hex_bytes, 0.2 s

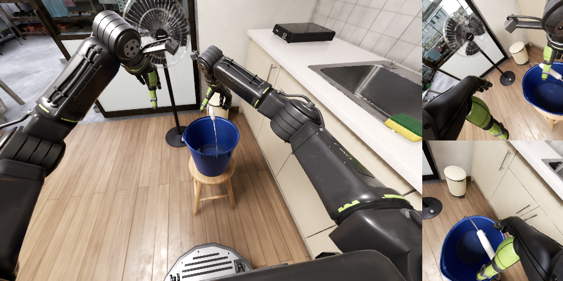R 8 398 553, -30 95 -5, 74 27 62, 96, tips 15 -12 123, 21 104 125, 4 106 126, -13 105 122, -27 102 104. L -186 287 466, 0 100 0, 15 0 -99, 96, tips 15 12 123, 21 -106 124, 4 -106 125, -13 -107 122, -28 -104 102. Camera 1274, 0 74 67, 100 0 0

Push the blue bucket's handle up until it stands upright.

8067E4650800800800000800800800800800800800800800800800800800800800800800800800800800000800800800800800800800800800800800800800800800
